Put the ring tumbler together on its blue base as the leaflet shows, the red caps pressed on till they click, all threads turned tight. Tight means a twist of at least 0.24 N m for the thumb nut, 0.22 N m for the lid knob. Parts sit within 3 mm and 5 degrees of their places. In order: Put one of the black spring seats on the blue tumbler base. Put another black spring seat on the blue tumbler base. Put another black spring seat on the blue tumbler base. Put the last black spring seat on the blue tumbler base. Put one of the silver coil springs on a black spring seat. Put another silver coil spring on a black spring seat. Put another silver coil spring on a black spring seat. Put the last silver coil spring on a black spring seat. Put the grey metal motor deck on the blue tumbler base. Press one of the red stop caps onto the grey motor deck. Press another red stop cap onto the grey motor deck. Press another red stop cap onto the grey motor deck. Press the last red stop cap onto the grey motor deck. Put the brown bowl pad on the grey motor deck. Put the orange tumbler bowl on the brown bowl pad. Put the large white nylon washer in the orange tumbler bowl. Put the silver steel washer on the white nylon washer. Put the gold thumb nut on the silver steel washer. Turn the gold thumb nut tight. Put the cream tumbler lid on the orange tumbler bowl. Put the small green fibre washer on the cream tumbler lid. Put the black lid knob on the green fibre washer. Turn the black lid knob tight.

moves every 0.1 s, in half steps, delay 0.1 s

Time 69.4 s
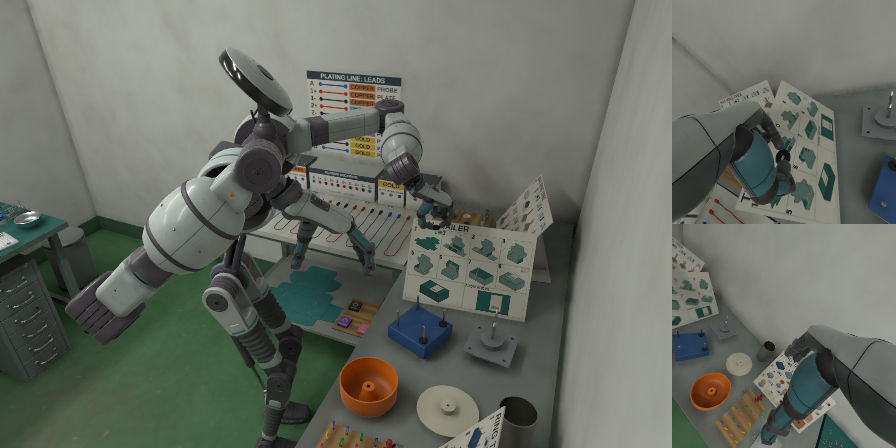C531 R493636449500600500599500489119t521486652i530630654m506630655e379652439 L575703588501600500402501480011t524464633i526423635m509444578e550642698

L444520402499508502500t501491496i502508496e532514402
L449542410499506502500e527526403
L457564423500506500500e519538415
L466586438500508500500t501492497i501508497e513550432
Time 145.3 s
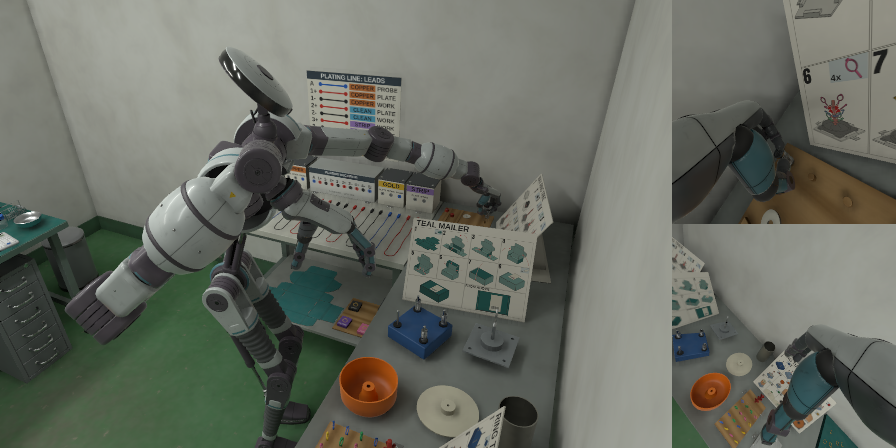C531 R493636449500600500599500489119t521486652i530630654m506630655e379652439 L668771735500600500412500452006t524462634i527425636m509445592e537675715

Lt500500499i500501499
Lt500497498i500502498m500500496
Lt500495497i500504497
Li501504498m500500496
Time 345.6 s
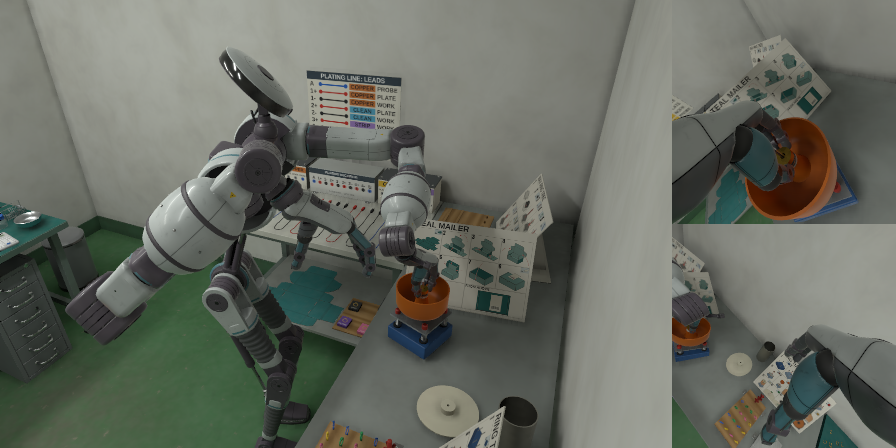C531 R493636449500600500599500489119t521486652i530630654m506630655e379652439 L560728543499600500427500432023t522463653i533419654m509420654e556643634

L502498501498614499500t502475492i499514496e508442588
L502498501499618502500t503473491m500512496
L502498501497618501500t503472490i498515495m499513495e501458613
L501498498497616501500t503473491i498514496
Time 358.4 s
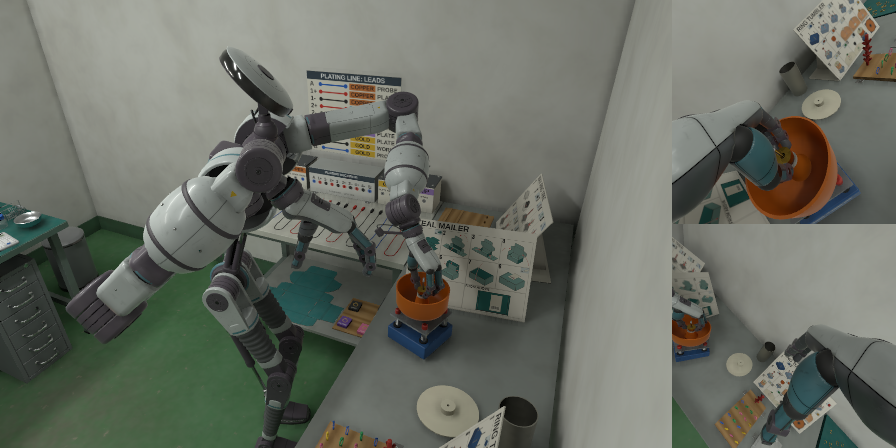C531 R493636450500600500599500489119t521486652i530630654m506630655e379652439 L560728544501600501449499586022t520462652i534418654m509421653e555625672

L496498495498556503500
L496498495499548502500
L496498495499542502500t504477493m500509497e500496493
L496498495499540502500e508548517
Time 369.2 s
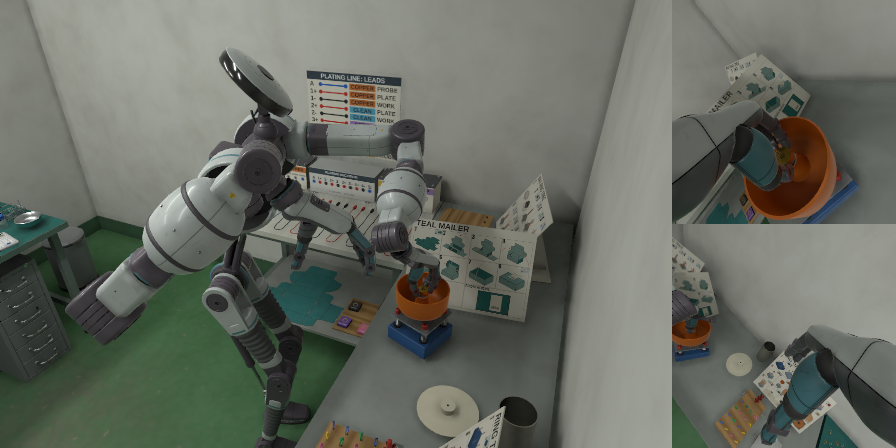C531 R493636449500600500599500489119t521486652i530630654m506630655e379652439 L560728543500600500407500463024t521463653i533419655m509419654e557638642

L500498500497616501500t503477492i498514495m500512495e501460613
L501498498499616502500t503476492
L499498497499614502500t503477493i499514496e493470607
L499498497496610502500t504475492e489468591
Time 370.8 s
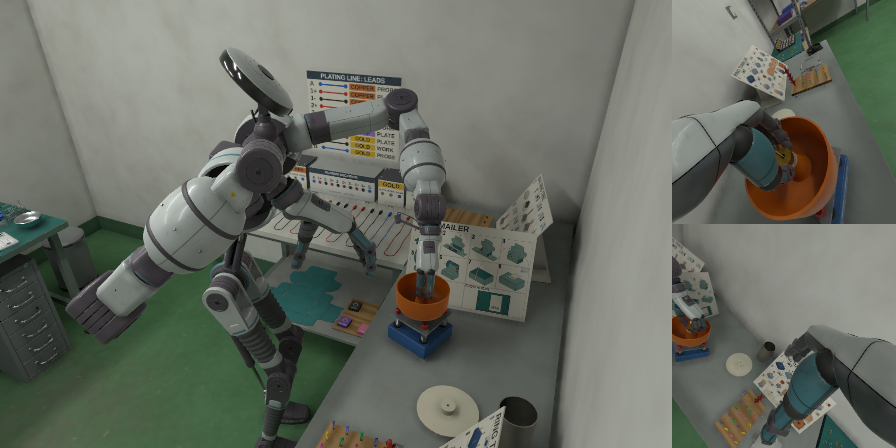C531 R493636450500600500599500489119t521486652i530630654m506630655e379652439 L561728543501600499511501599024t522465653i534421654m509420654e556631673

hold
hold
L494498498499496502500t502484496i499507498m500505498
L494498498499490502500t501494499i500502499m500502499
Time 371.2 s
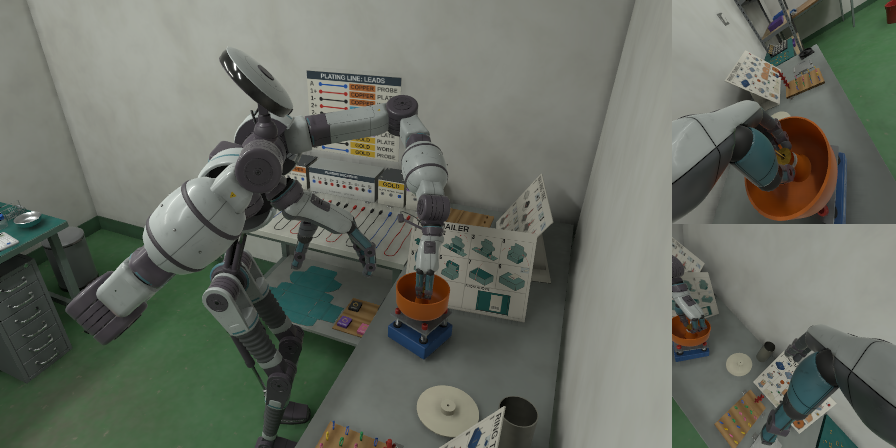C531 R493636450500600500599500489119t521486652i530630654m506630655e379652439 L561728543501600500513500599024t522465653i533420654m509421654e556632674

L493498496502478501500t500501500i500499500m500499500
L493498496502466501500
L494500498502458501500t501500500i500499500m500499500e494446484
L494502501501456503500t501499500i500498500m500499500e498492503
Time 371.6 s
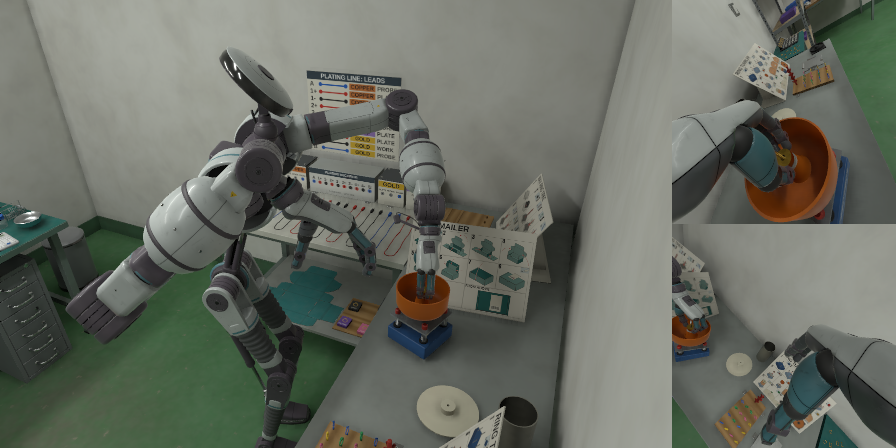C531 R493636449500600500599500489119t521486652i530630654m506630655e379652439 L560728543500600500496500600028t521468653i533420654m509419654e555623671

L497502501499456502500t501502500i500496500m500497500e504542524
L502500501500456500500t501503499m500496499e507574530
L501502503501450498500e507586526
L502502501501436498500t500501500m500499500
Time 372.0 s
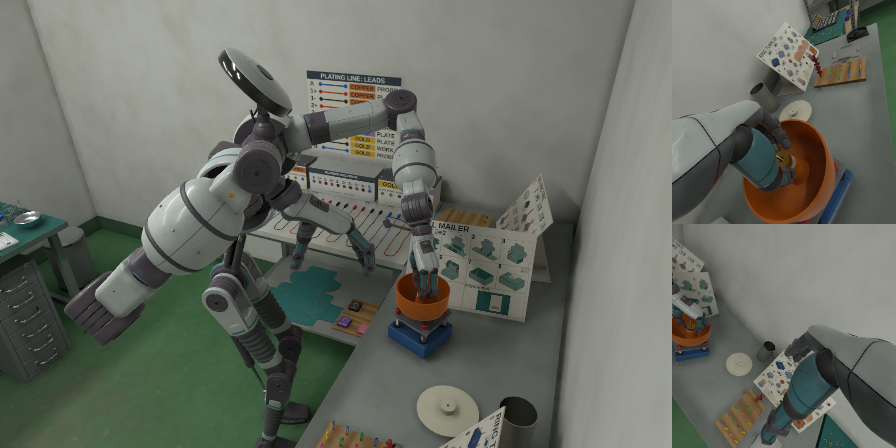C531 R493636450500600500599500489119t521486652i530630654m506630655e379652439 L560728543499600500466500594033t522470653i533416654m509416654e556634676

L501500498499424497500i500499500
L499500497500414500500m500500501e506542461
L498500499500404500500
L501500498501398498500e508526413
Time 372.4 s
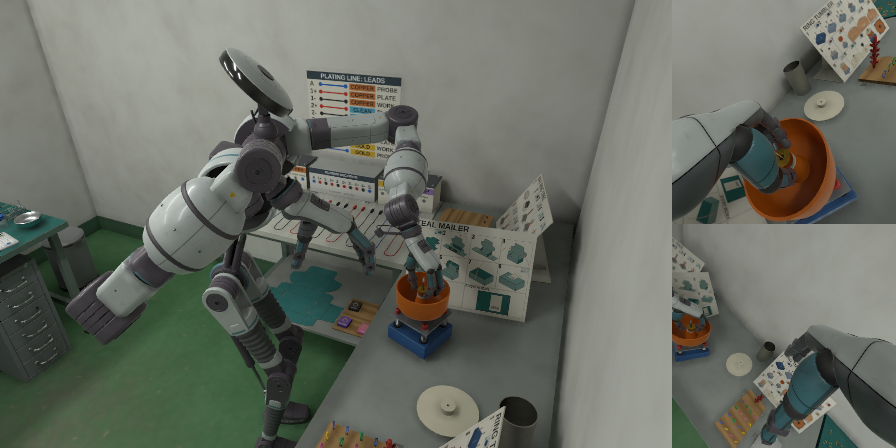C531 R493636450500600500599500489119t521486652i530630654m506630655e379651439 L560728543498600499423499564035t522470653i533415654m509415654e557644671

L498504499504396498500
L499502497504396498500e505526389
L498504499503396499500e500518386
L498500499504398498500e496508388
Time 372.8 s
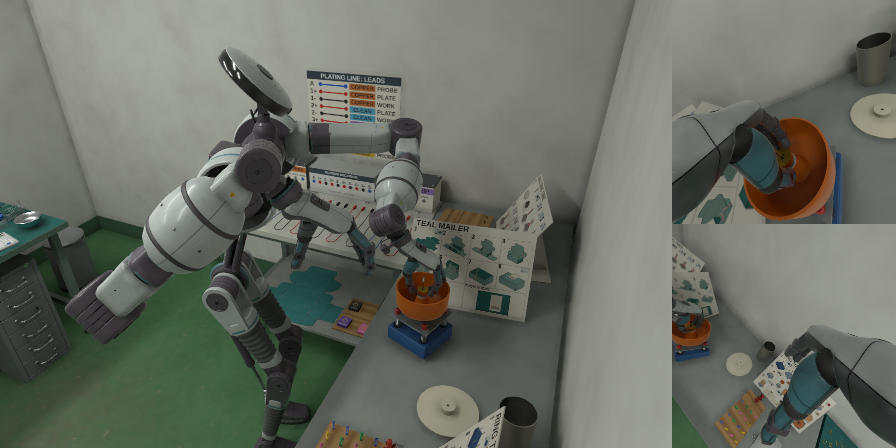C531 R493636449500600500599500489119t521486652i530630654m506630655e379652439 L560728543498600497400498497035t522470653i533415654m509415654e558650652

L498498499506398499500e491480388
L498500499504396500500e487492399
L500498500504396500500
L497502501504426500500
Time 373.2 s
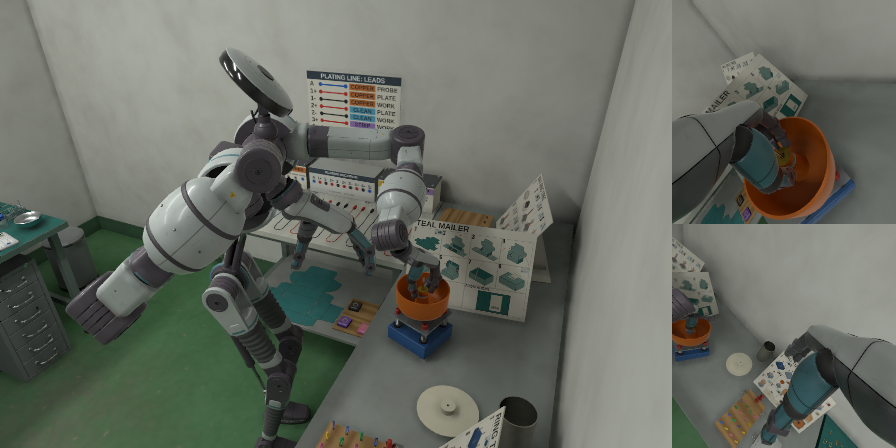C531 R493636449500600500599500489119t521486652i530630654m506630655e379652439 L560728543500600497421498439035t522470653i533415654m509415654e557648637

L499502502504464500500
hold
hold
hold
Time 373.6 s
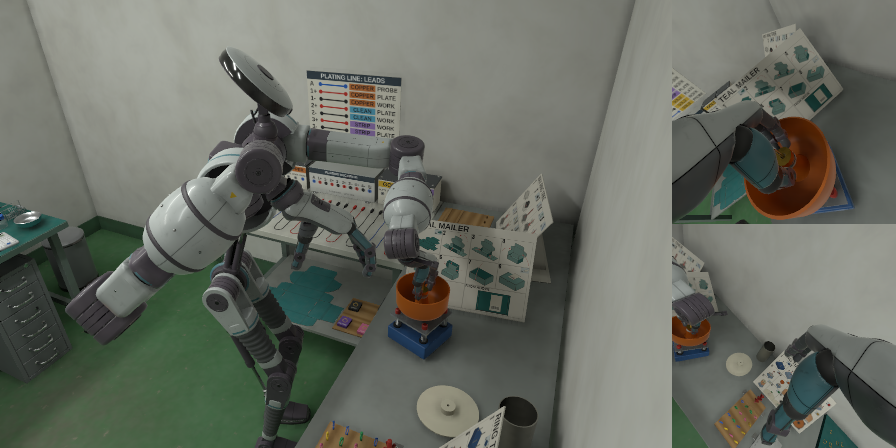C531 R493636449500600500599500489119t521486652i530630654m506630655e379651439 L560728543500600499445499416035t522470653i533414654m509415654e555654631

hold
L500502500502502501500t499497500i500499500m500502500e500482496
L500502500500504500500t499495500m500505500e500472496
L500498500500506500500e501476498
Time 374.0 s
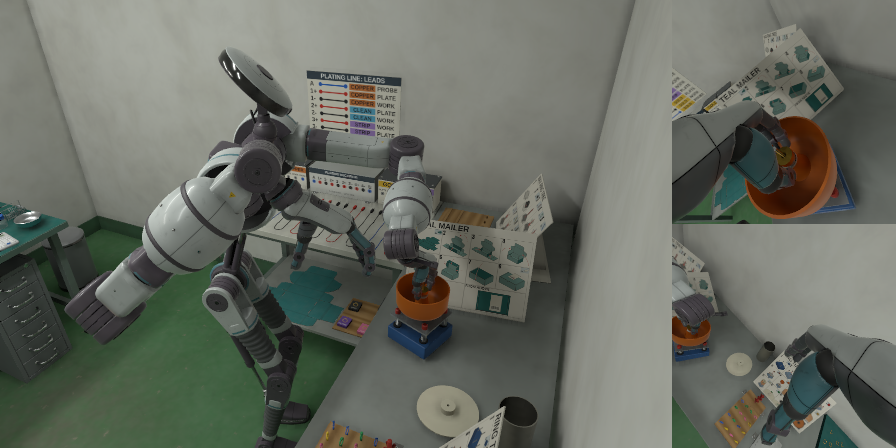C531 R493636449500600500599500489119t521486652i530630654m506630655e379651439 L559729543499600499445499417034t522469653i533414654m509416654e555651630

L500498500500508500500t500495500m500505500
L500500500500510500500t500496500m501500500
L500500500500512500500t500501500m500501499
L500500500500520500500t501491497i500505499m500505497
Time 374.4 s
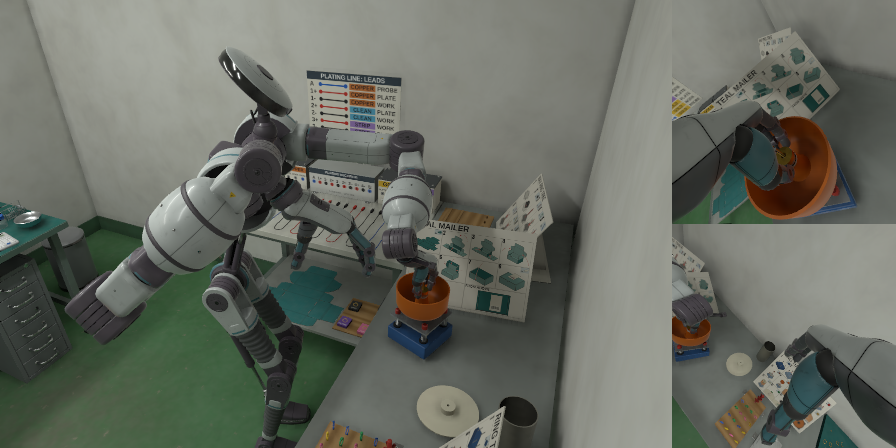C531 R493636450500600500599500489119t521486652i530630654m506630655e379652439 L559728543500600499440499420028t521464653i533414654m509418655e556649631

L500500500500534500500t502482494i499509498m499510496
L500498500498566499500t502477493i499511498m500512496e507460540
L503498499498596499500i499510498m500512496
L503498499498612499500t503477492i499511497m500513495e510440587
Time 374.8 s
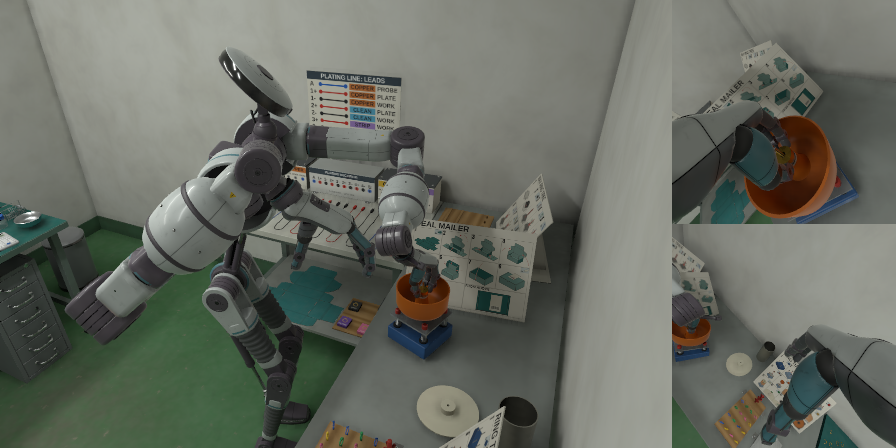C531 R493636449500600500599500489119t521486652i530630654m506630655e379652439 L559729543500600500416500445023t521461652i533416654m509419654e557643638

L503498499497616501500t504474491i499511497m499515494
L501498498497618501500t505472490i498512497m499516494e502456611
L502498497497618501500t505471489i498513496m500517493
L500498496497614501500t505471490i498512497m500516494e492470604
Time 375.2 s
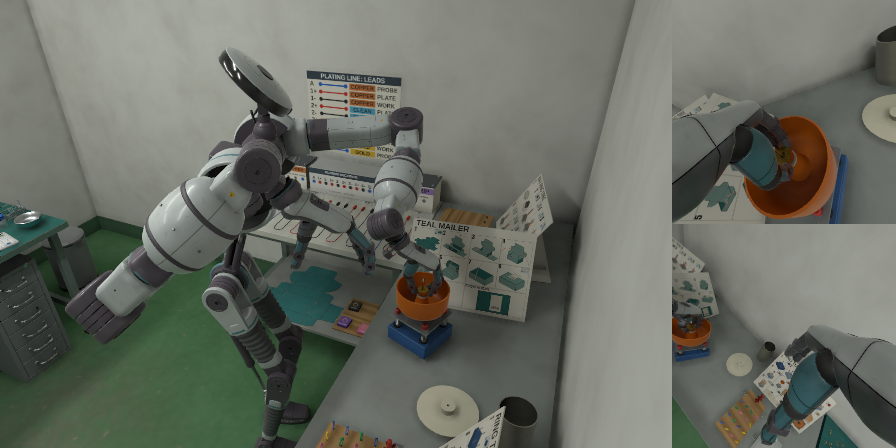C531 R493636450500600500599500489119t521486652i530630654m506630655e379652439 L560729544500600501403500524022t520462652i534418654m508421654e558633659

L499498497496608502500t505473491i499511497m500514495
L498498496496594502500t505474492i498510498e488464559
L498498496498578503500t505476492i498509498m500513495
L496498495498570503500t504478493i498508498
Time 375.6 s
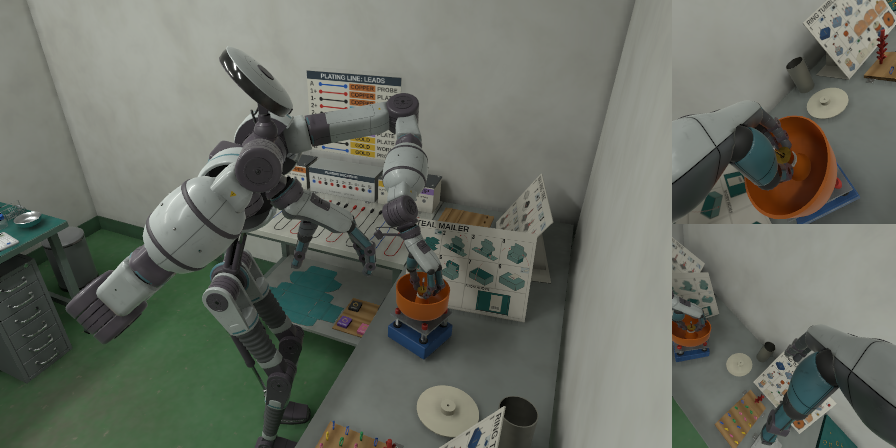C531 R493636450500600500599500489119t521486652i530630654m506630655e379652439 L560728544501600501437500578022t520462653i534418654m508421654e556628670

L494498494498564503500t504479494m500511496
L494498494498552503500t504480494i499507498e490440472
L496498495499542502500t504481494e493460474
L496498495499538502500i499506498m500510496e503512499
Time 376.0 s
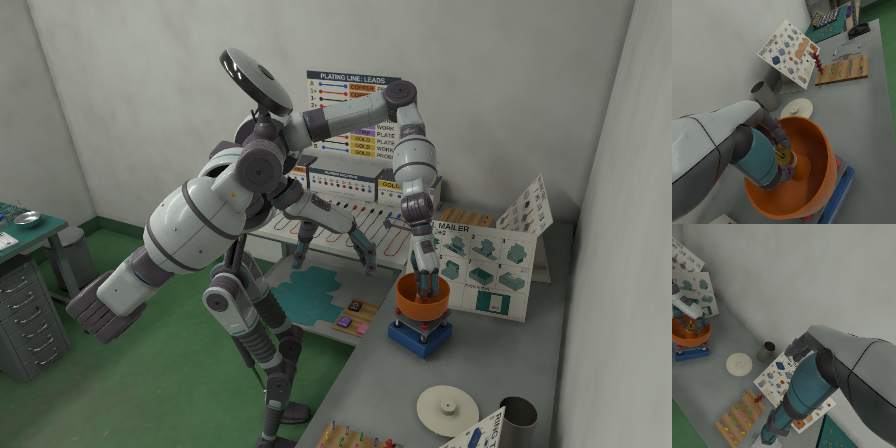C531 R493636450500600500599500489119t521486652i530630654m506630655e379651439 L561728544501600500481500598023t520463653i533418654m508421654e554615668

L494498494499538502500t504481494e512566526
L494498494501538503500e516600539
L495498497501534503500t505478493e512600534
Lt504476493i499506498m501510496
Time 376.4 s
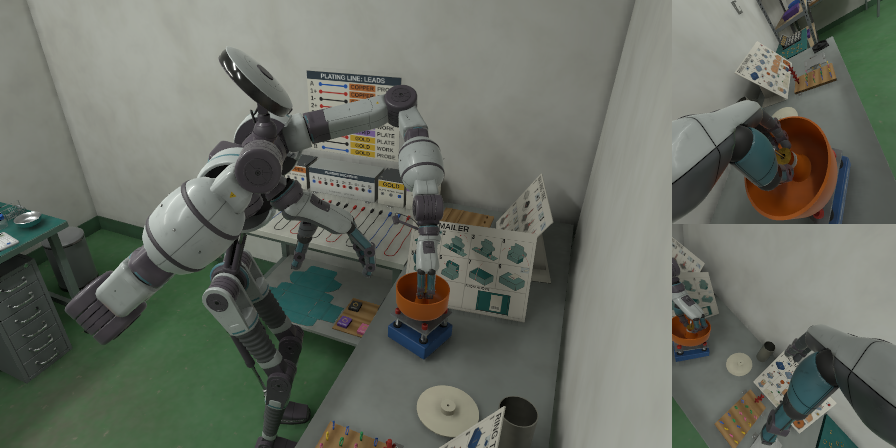C531 R493636450500600500599500489119t521486652i530630654m506630655e379652439 L561728543501600500507500600023t521464653i533419654m508422654e556631674

L493496496499506502500i499507498
Lt503476492i499508498
hold
Lt502484496i499505499m500507497
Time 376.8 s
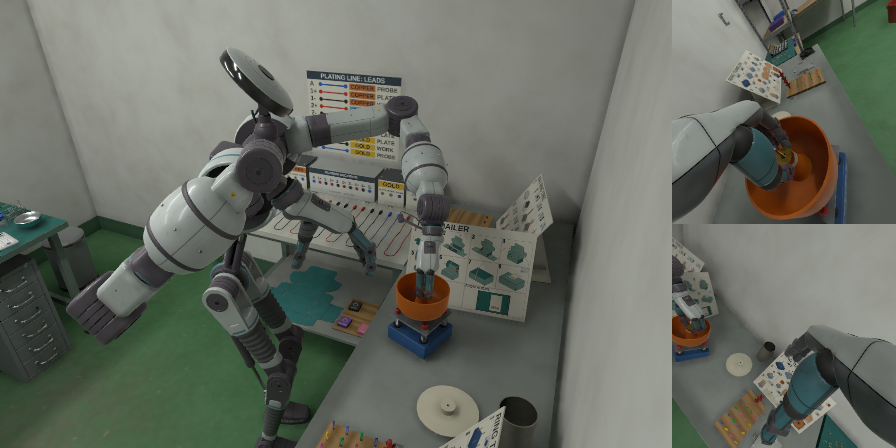C531 R493636449500600500599500489119t521486652i530630654m506630655e379652439 L561728543501600499513501599023t521464653i533419654m509422654e556633675

L495498497501496503500t501496499i500501499m500502499
L496498495501488503500t500501500i500499500m500499500
L496498495502476501500
L497498498502464501500t501500500i500498500m500499500
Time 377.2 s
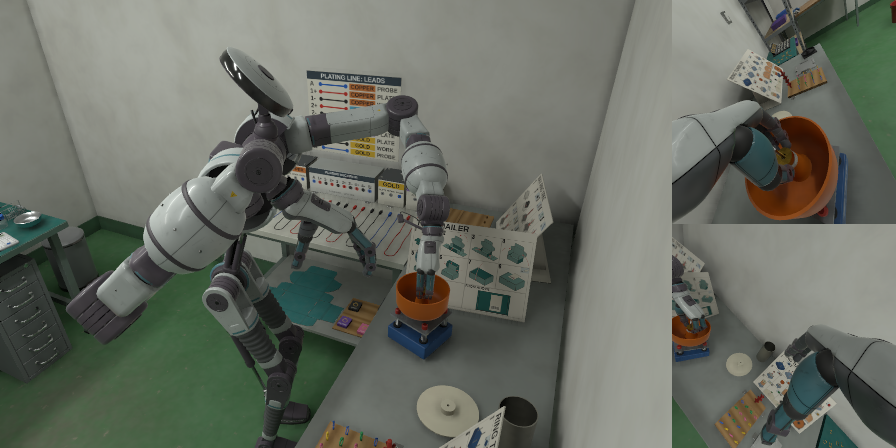C531 R493636450500600500599500489119t521486652i530630654m506630655e379652439 L561728543500600499507501600027t521467653i533418654m509421654e556630673

L496500500502458501500m500498500e494462494
L494502501499454502500t501501500i500496500m500496500e500514514
L496502502500452500500t501501499i500498500m500497500e505560529
L501502503500450500500t502500499i499500500e506584532
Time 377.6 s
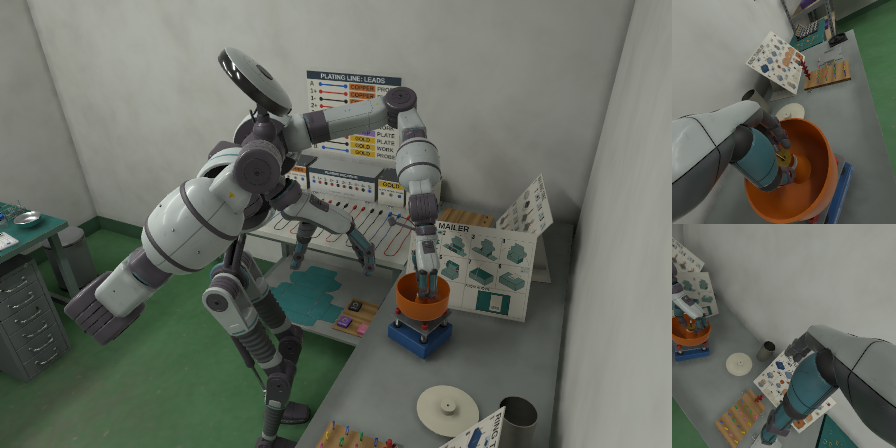C531 R493636449500600500599500489119t521486652i530630654m506630655e379652439 L560728543500600499479501598032t521469653i533415654m509418654e555630675

L503498502500440500500i500502500
L502500501500428500500i500502500
L498502499501420498500t500501501m500497500
L497502498501408498500
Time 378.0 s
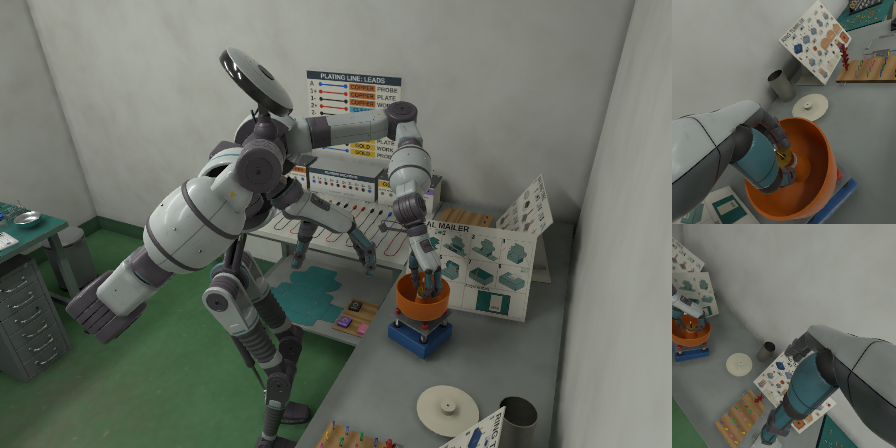C531 R493636450500600500599500489119t521486652i530630654m506630655e379652439 L560728544499600499440500580031t522468653i533416654m509417654e556643676

L497502501501400498500e510536425
L497500501501396498500
L497500501502396497500i500500501e506526394
L496502500504396498500e502514385
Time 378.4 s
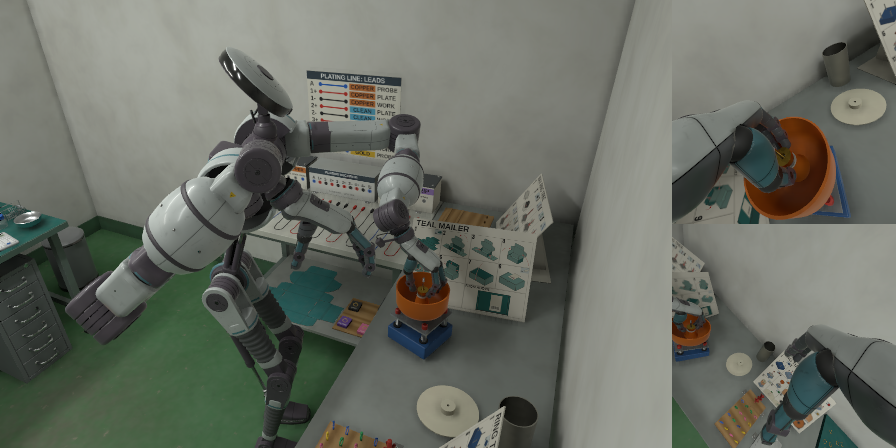C531 R493636450500600500599500489119t521486652i530630654m506630655e379652439 L560728544498600498403499524034t522469654i533416654m509414654e558650660

L498500499506396499500e497516386
L497500498504396500500e494498387
L496502500504396500500e489452384
L497500501506396499500i500502499e485444393
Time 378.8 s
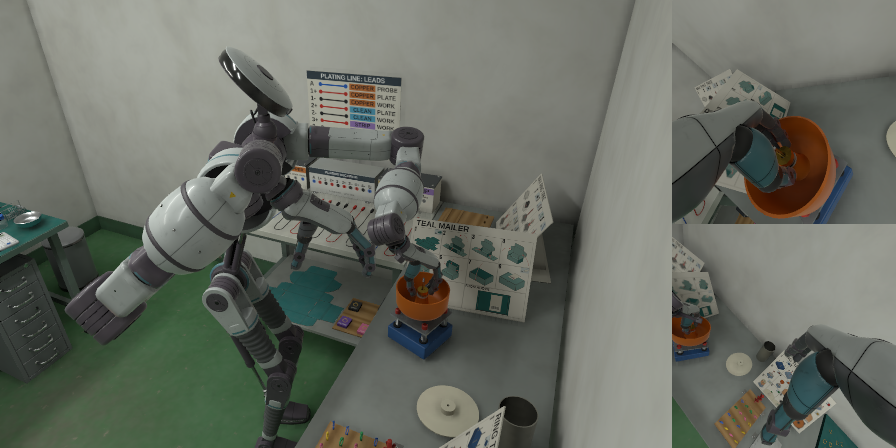C531 R493636449500600500599500489119t521486652i530630654m506630655e380652439 L559729543498600497411497455034t522469654i534415655m509414654e557649639

L498496499506408499500
L496500500504444500500e492514457
L498498503503478499500i499503499
Li499504499
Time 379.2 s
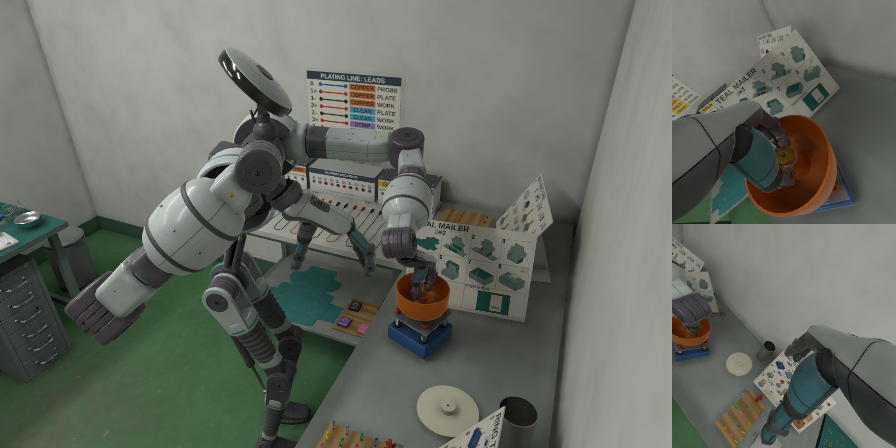C531 R493636449500600500599500489119t521486652i530630654m506630655e379652439 L559729543499600498445498417035t522469654i534414654m509414654e556647630

hold
L498500499
Lt499498500i500499500
L501500498t499495500i500498501m500504500
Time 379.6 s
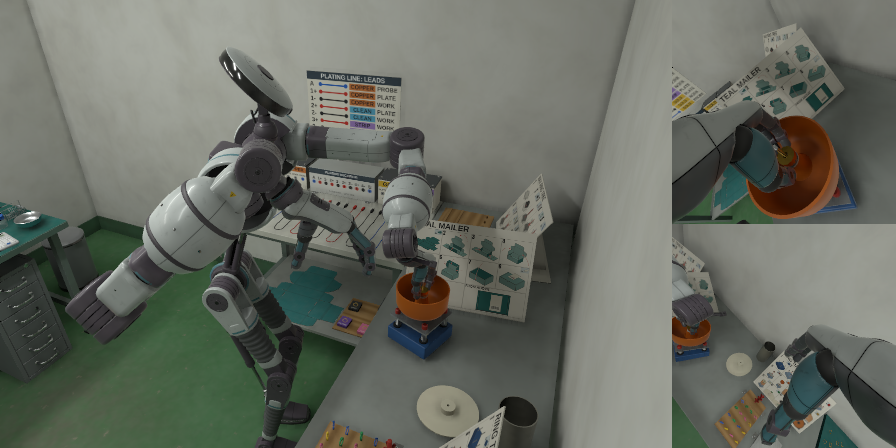C531 R493636450500600500599500489119t521486652i530630654m506630655e379652439 L559728543500600499445499416034t522469654i533416654m509414654e555647629

L503500502500502500500t499494500m500508500
L505500503500506500500t500494500i500499501m500505500
L503500502500508500500t500495500i500499500m500505500
L502500501500508500500t500497499i500502500m500501500e500486500
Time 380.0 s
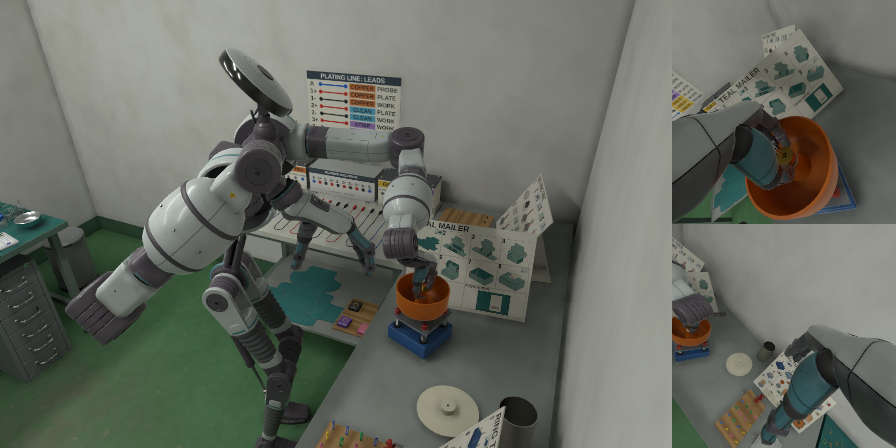C531 R493636449500600500599500489119t521486652i530630654m506630655e379652439 L559728543500600499443499418027t521465654i533414655m509420654e556646630

L502500501500510500500t501486496i499508498m500506498e500474500
L502500501500518500500t503474491i499514497m499511495e498458499
L501500503500528500500t504466487i498516495m499515493e500456504
L501498503500556500500
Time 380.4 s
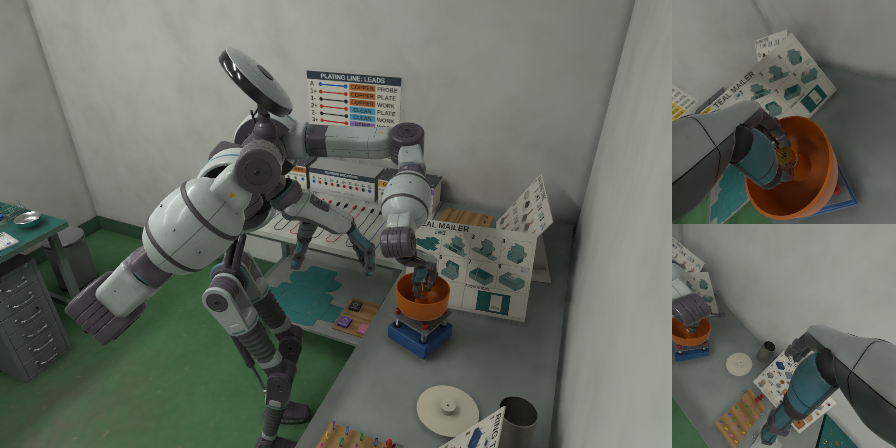C531 R493636449500600500599500489119t521486652i530630654m506630655e379652439 L559729543500600499435499424022t521462653i533417654m508422654e555639630

L502498501500588500500i498516496m500514494
L503498502498610499500i498517495
L502498501498616499500i499516495
L500498500497618501500t504470488e504468612
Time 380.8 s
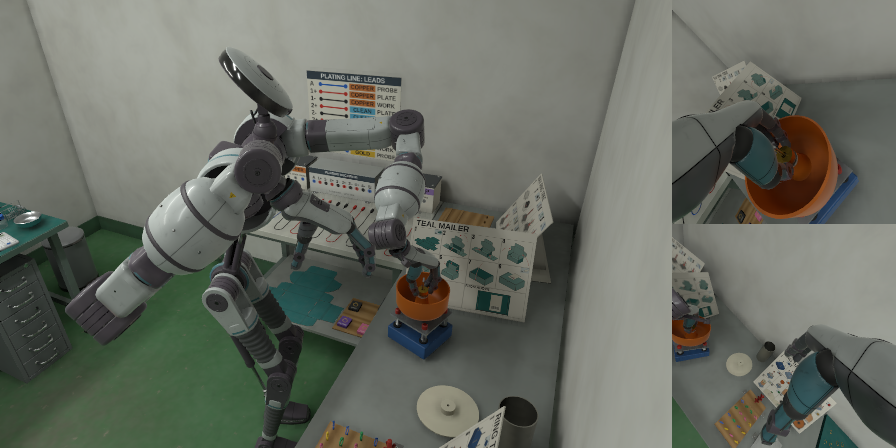C531 R493636450500600500599500489119t521486652i530630654m506630655e379652439 L559729544500600500403500477021t521461653i533417654m509423654e557632644

L499500497497618501500t503471489i498515496m499513494e499470616
L498500496497616501500t503472490i498514496e495472608
L495500497496614502500t504472490
L495500497498602503500e489468569
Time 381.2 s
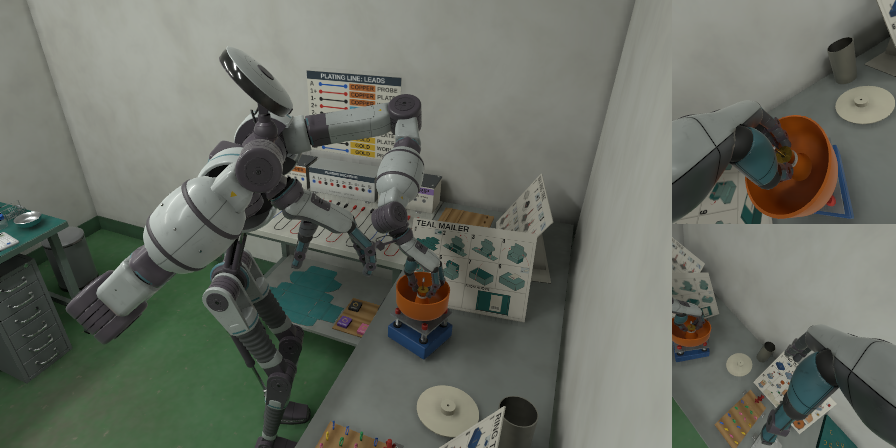C531 R493636450500600500599500489119t521486652i530630654m506630655e379652439 L560729544501600501417500555021t520461653i534417654m508422654e556626665

L492500497498586503500
L489500495498576503500e486434500
L487502494498566503500e483422470
L489500495498552503500e483424456
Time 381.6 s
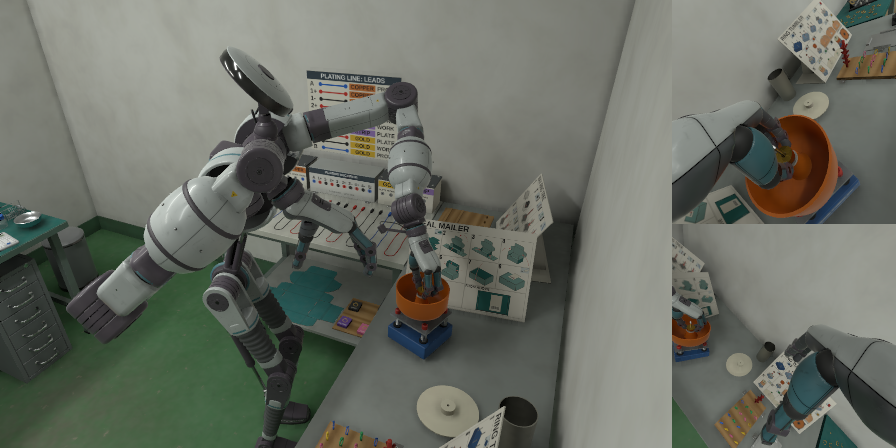C531 R494636450500600500599500489119t521486652i530630654m506630655e379651439 L561728544501600500463500593021t521461653i534417654m508423653e553613667

L491500496501538503500t504471489i498516496e488450464
L491502496501532503500e498490484
L491500496501530503500e510538514
L488502497501530503500e520580543
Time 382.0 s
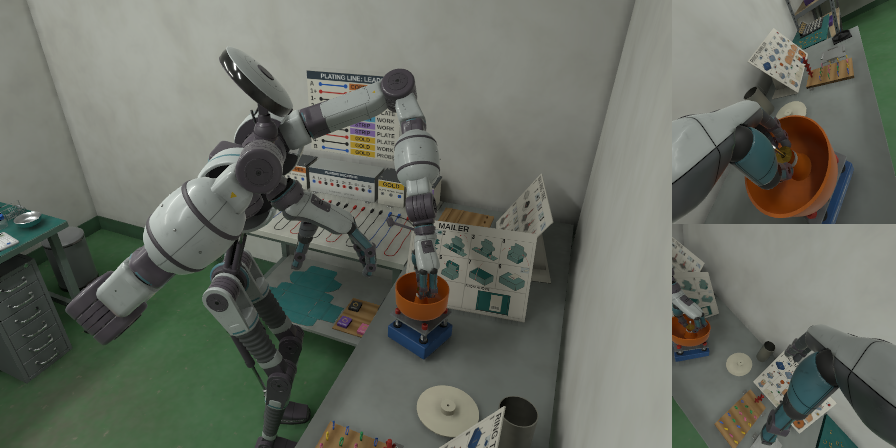C531 R493636449500600500599500489119t521486652i530630654m506630655e379652439 L561728544501600500490501599021t520461653i533417654m508423653e552610664

L489502498501532503500e521604552
L489500498501532503500e517606544
L489500498501522503500e509578530
L487500499501510503500e504538512
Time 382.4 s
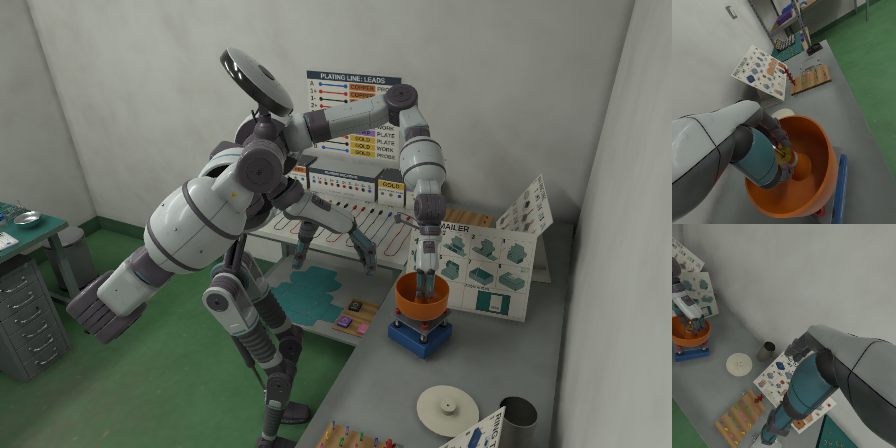C531 R493636450500600500599500489119t521486652i530630654m506630655e379652439 L561728544501600499510501599021t521462653i533417654m508423653e556628673

Lt504471490i499514496m500512495e501512503
hold
hold
L493500496501498503500t503476492i499512496m500510496
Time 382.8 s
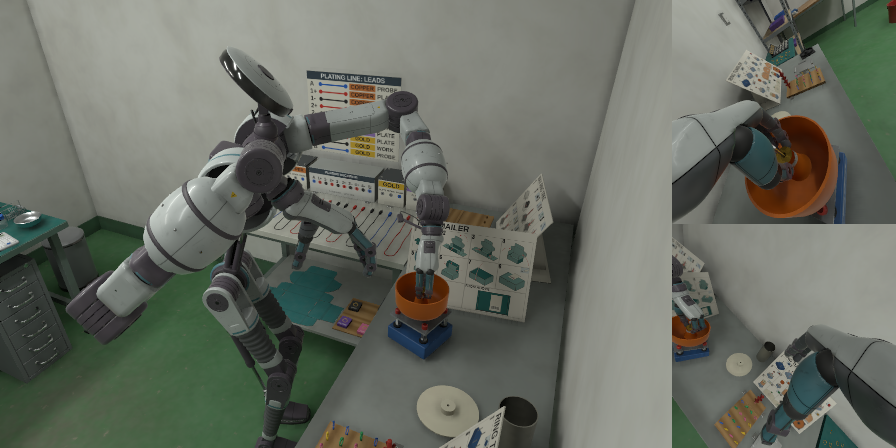C531 R493636449500600500599500489119t521486652i530630654m506630655e379651439 L561728544501600499512501599021t521462653i533417654m508423653e555629673

L497498493501492503500t501490498i499505499m500504499
L497498493502478501500t500499500i500499500m500499500e496452476
L496498495502466501500t500500499
L495498497502462501500t501499499i500498500m500498500e488424466
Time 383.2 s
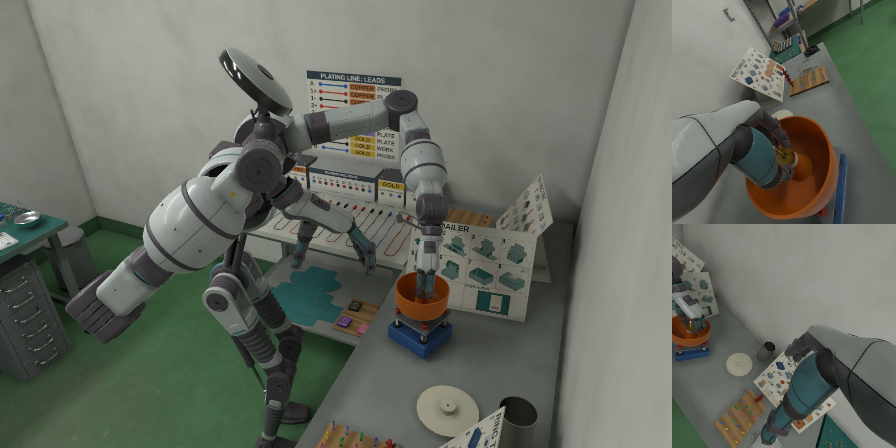C531 R493636450500600500599500489119t521486652i530630654m506630655e379652439 L561728543500600500502500600024t520465654i533418654m508422654e555621670

L494500498499460502500t502498499i500498500e493462486
L496502500499460502500t502499500i500497500m500497500e501508510
L497500501500460500500t503502500i500495500m500495500e509552527
L498500499500454500500t505502500i500497500m500495500e512586536
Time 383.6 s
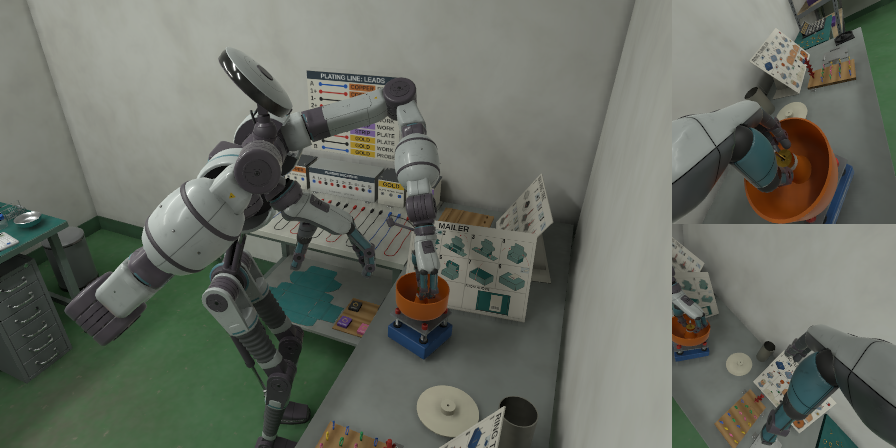C531 R493636449500600500599500489119t521486652i530630654m506630655e379652439 L561728543500600499476501597030t518468653i533415654m508420654e554620670

L500502500500438500500i500499500m501496500e512596529
L500500500500426500500i500502500m501497501
L500500500501444498500t500501500
L501498498t499500500
